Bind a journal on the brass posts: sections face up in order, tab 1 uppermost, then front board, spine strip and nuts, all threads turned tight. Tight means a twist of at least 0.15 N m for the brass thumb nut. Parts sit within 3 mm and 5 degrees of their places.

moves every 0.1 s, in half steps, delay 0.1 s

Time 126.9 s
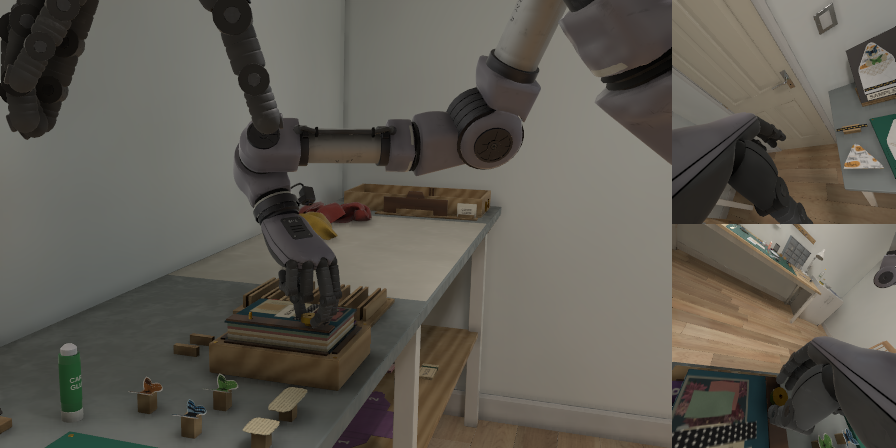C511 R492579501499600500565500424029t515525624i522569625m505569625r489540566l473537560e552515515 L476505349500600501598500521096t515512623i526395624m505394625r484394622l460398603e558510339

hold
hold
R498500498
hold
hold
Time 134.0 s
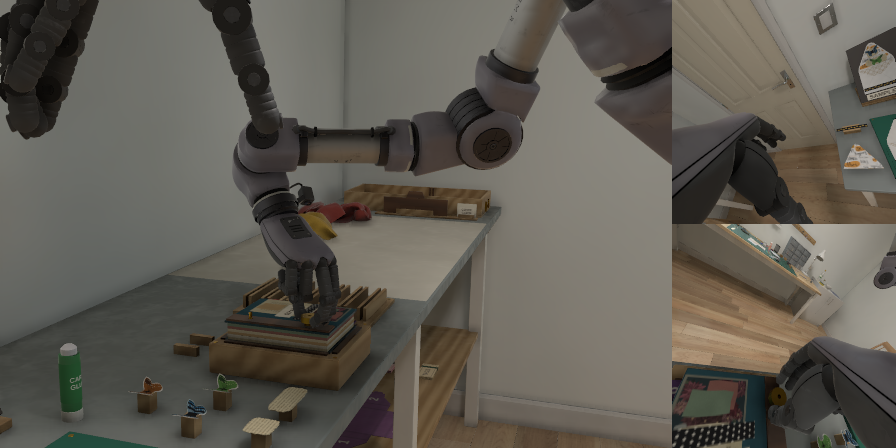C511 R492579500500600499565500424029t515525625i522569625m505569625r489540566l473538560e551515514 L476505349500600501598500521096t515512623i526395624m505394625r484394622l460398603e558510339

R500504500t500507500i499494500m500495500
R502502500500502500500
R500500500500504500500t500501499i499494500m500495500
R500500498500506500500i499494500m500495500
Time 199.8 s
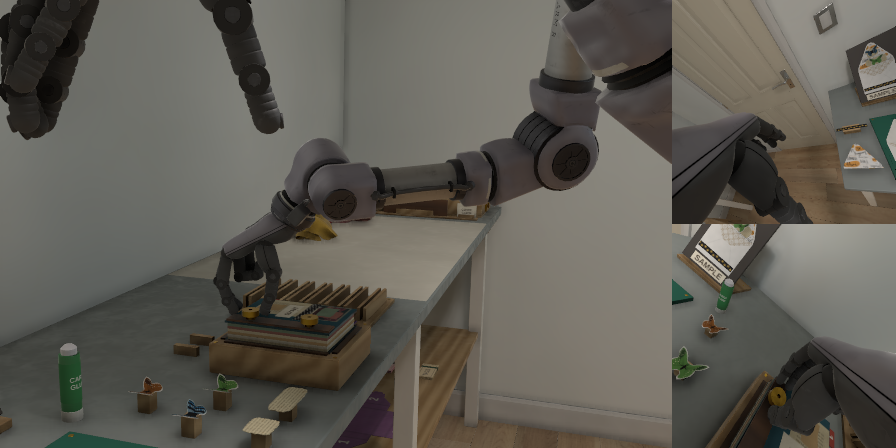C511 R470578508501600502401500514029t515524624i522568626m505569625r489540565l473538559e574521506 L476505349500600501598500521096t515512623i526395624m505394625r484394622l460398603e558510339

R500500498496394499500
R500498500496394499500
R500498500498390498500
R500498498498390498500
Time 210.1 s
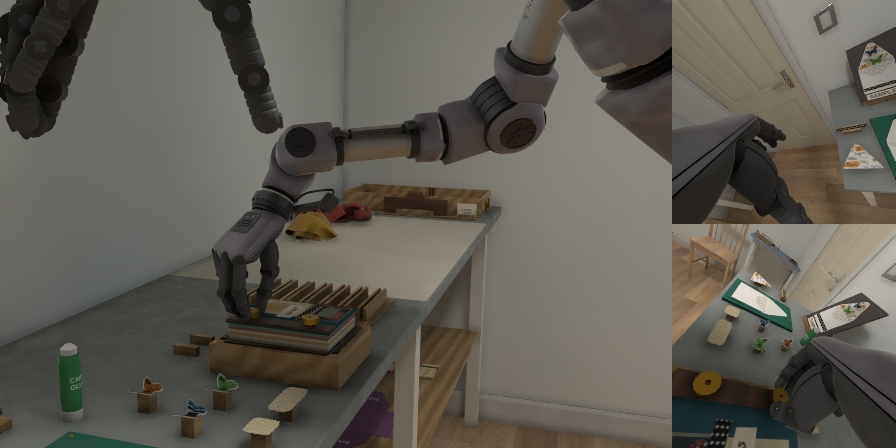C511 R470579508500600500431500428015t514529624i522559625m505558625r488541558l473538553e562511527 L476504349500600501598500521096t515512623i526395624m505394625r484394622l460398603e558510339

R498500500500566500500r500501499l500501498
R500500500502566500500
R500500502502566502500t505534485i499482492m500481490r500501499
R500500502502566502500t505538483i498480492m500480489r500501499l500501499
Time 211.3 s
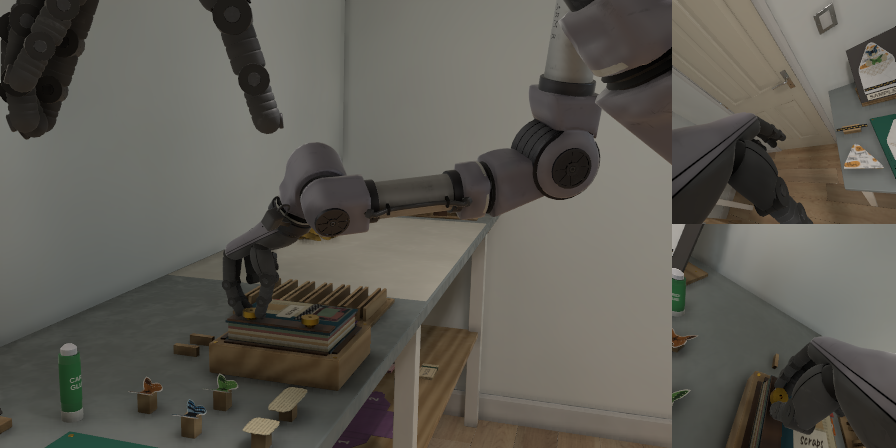C511 R470579508499600500421500561015t514528624i522559625m505558625r488543555l472540551e572524498 L476505349500600501598500521096t515512623i526395624m505394625r484394622l460398603e558510339

R500500500500566498500t507535485i499483493m500481490
R502500500500566500500t508539482i498481492m500479488
R502500500502562500500
R502500500502538500500
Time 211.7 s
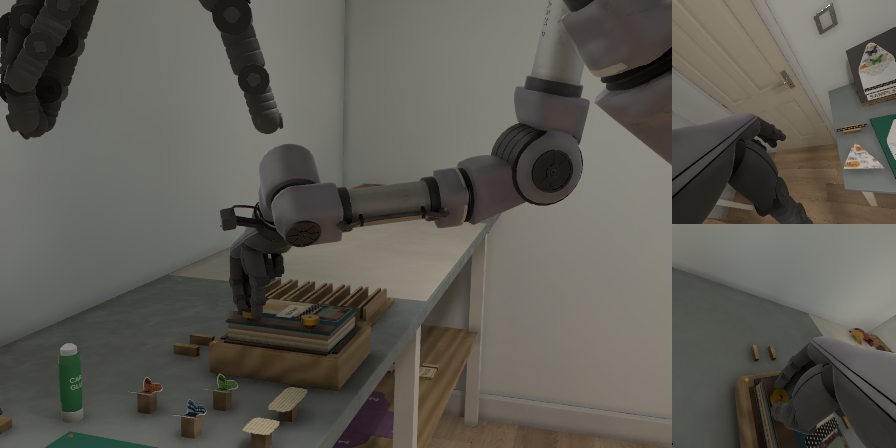C511 R470579509500600500454500589015t512528624i521559625m505558625r488543555l472540551e564525489 L476505349500600501598500521096t515512623i526395624m505394625r484394622l460398603e558510339

Rt510538482
hold
hold
R500500500498512498500
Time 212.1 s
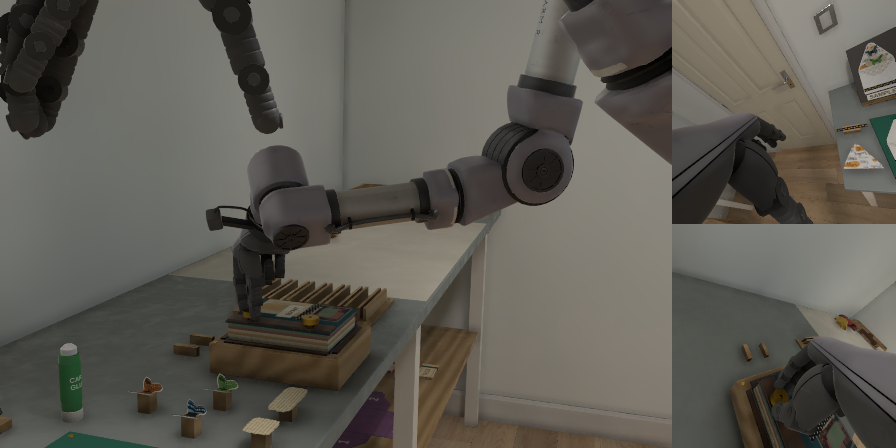C511 R470579509499600501469499595015t512528624i521558625m505558625r488543555l472540551e560524486 L476505349500600501598500521096t515512623i526395624m505394625r484394622l460398603e558510339

R500500500498522500500
R500500500500526500500
R502500500500524500500t511538482
R502500500500518500500
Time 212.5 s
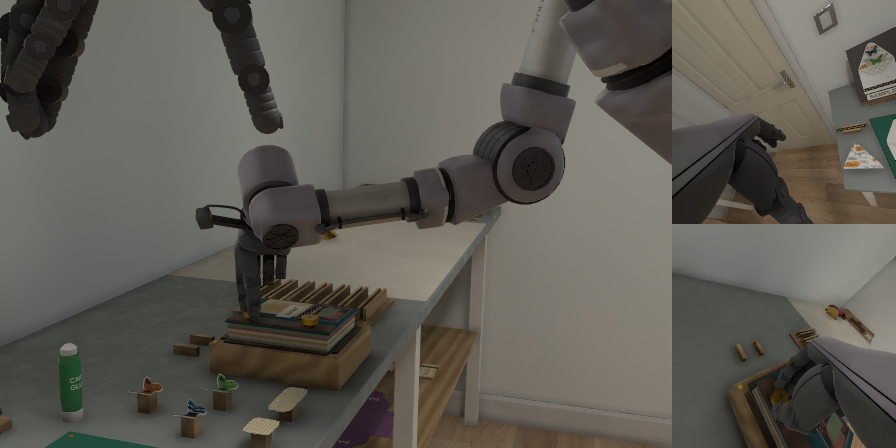C511 R470579509500600501483499598015t512528624i521559625m505558625r488543555l472540551e557524485 L476505349500600501598500521096t515512623i526395624m505394625r484394622l460398603e558510339

hold
hold
R500500500500498498500t509529489i499486494m500483491
R500500500500496500500t503511497i500495498m500494497
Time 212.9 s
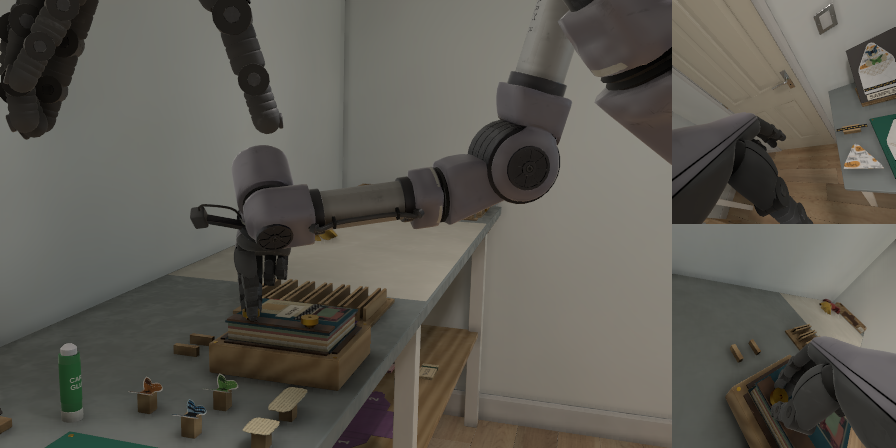C511 R470579509500600501487499599015t512528624i521559625m505558625r488543555l472540551e555524484 L476505349500600501598500521096t515512623i526395624m505394625r484394622l460398603e558510339

R500500500500496500500t499500500i500501500m500501500
Rt500499500
R500500500500498500500i500501500m500501500
R502500500500496500500t501500500
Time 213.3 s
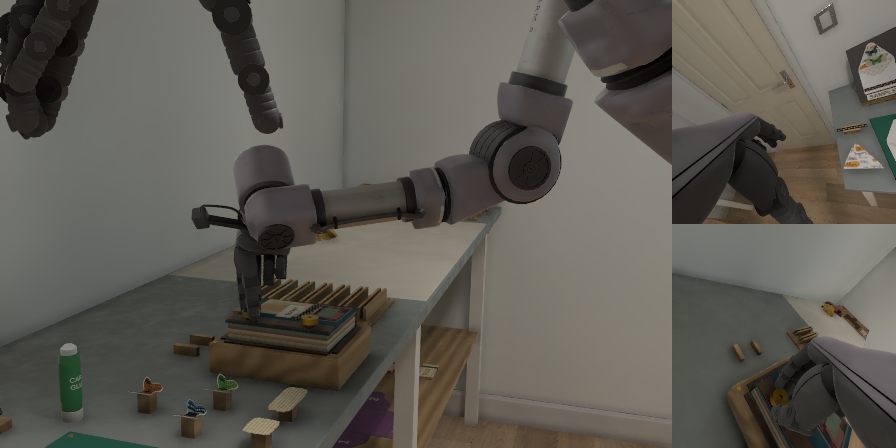C511 R470579509500600501485499599019t512526624i522560625m505560626r488543555l472540551e556524484 L476505349500600501598500521096t515512623i526395624m505394625r484394622l460398603e558510339

R502500500500496500500t500498500i500503500m500502500
R500498500t501495500i501507500m500508500r500499503l500499502
R500494500500498500500t502493500i501511500m500511500r500499505l500499504
R500486500t502492500i501512500m500513500r500499506l500499504
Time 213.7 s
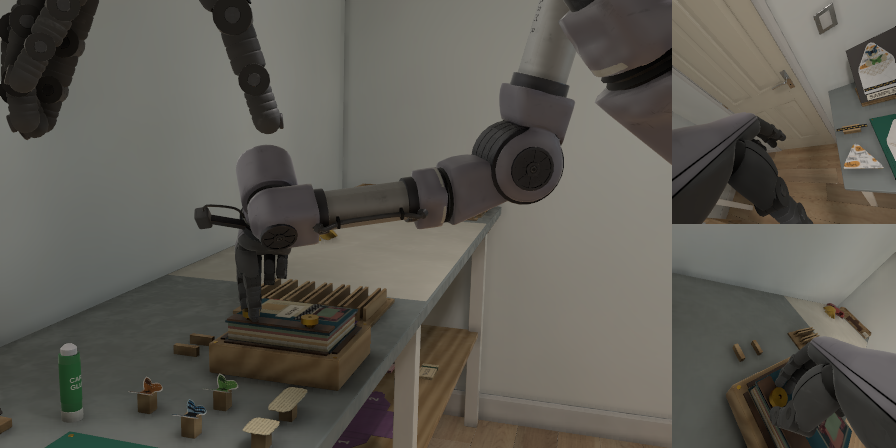C511 R470579509500600501482499598027t513523624i522565625m505564626r488542557l472540552e556524485 L476505349500600501598500521096t515512623i526395624m505394625r484394622l460398603e558510339

R502474500500498500500t502492500i501511500m500512499r500499505l500499505
R504464501502496500500t501491500i501511500m500511499r500499505l500499504
R510454502508490503500t501490500i501511500m500511500r500499504l500499504
R520448504511484506500t500493500r500499503
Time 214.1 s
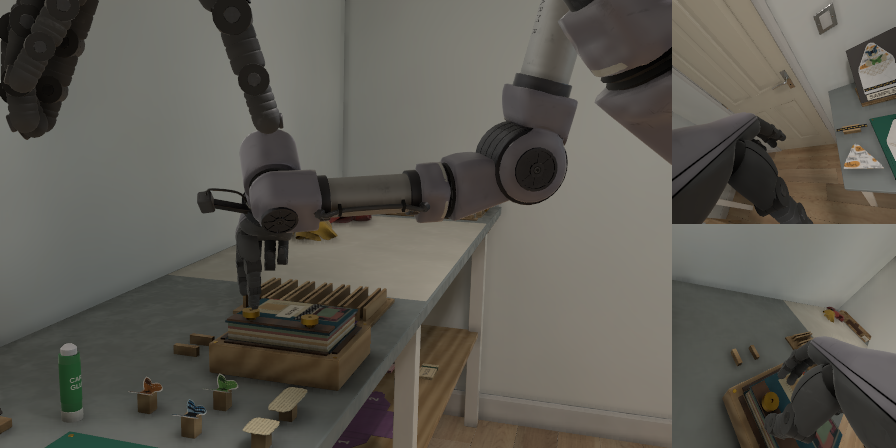C511 R471573509499600502479498598051t515513624i523579625m505579625r489541564l473538557e558524485 L476505349500600501598500521096t515512623i526395624m505394625r484394622l460398603e558510339

R529444507517476507500t500497500
R535444508521472508500
R537444509523468510500
R537444509523468510500
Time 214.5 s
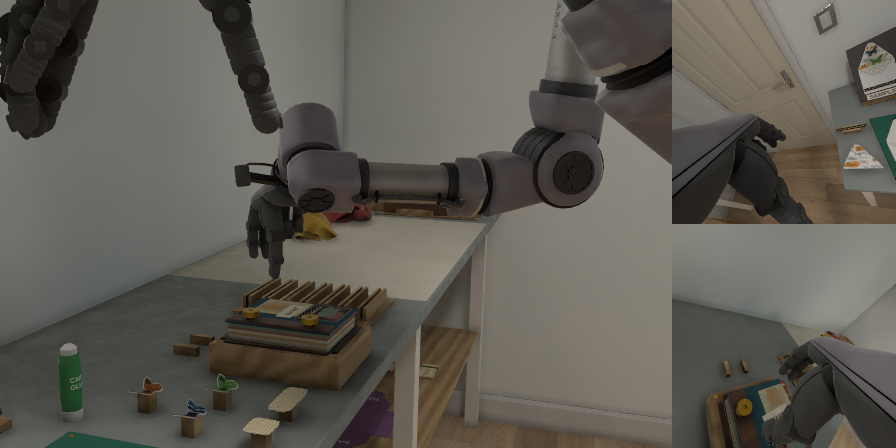C511 R477561511492599514463484591062t515508624i524585625m505585626r489540566l473538559e569525486 L476505349500600501598500521096t515512623i526395624m505394625r484394622l460398603e558510339

R535448510521470510500
R531452510519472509500
R523464508515480507500
R515478505509488504500
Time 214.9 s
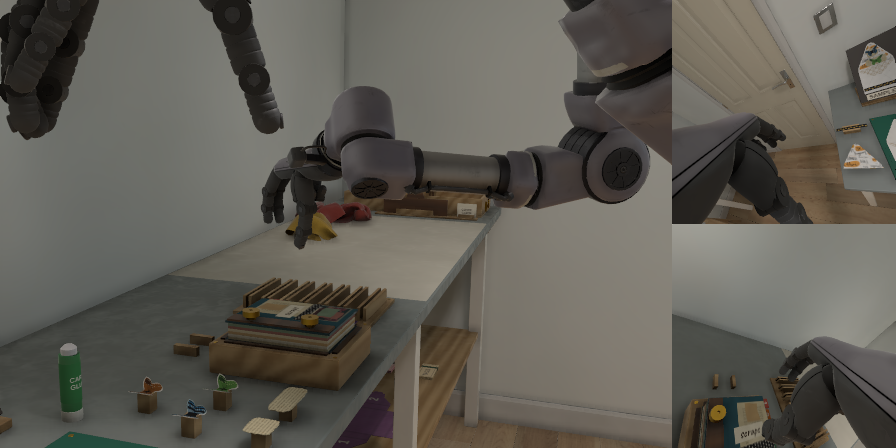C511 R483550513481595526446468578062t515508624i524585625m505585626r489540566l473538559e585524490 L476505349500600501598500521096t515512623i526395624m505394625r484394622l460398603e558510339

R506490501
hold
R498500500500500500500
hold
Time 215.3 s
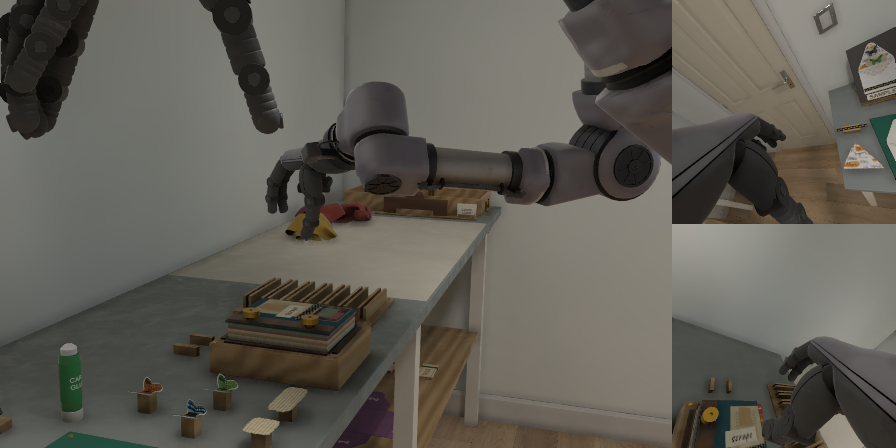C511 R485547514479594528444465575062t515508624i524585625m505585626r489540566l473538559e589523491 L476504349500600501598500521096t515512623i526395624m505394625r484394622l460398603e558510339

hold
hold
hold
hold
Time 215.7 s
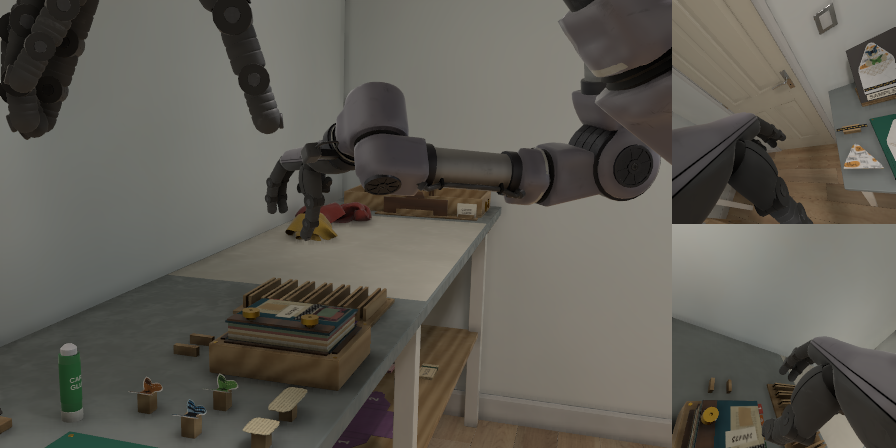C511 R485548514479594528444465575062t515508624i524585625m505585626r489540566l473538559e589523491 L476505349500600501598500521096t515512623i526395624m505394625r484394622l460398603e558510339

hold
hold
hold
hold
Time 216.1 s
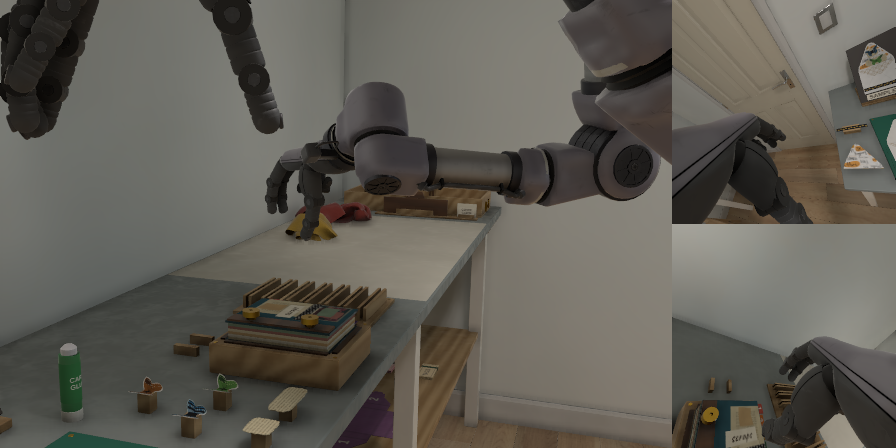C511 R485548514479594528444465575062t515508624i524585625m505585626r489540566l473538559e589523491 L476505349500600501598500521096t515512623i526395624m505394625r484394622l460398603e558510339

done
